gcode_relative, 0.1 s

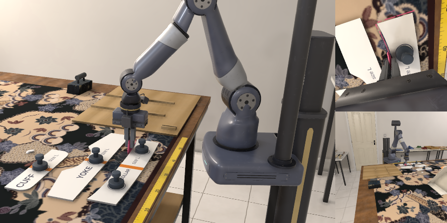R 437 45 34, 0 0 -100, -97 26 0, 6. Base. Camera 381 1291 614, -5 -94 -35, -100 4 4

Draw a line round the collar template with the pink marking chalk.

G91 G1 X1.4 Y5.1 Z-0.1 A0.0 B0.0 C-0.2 S5.3
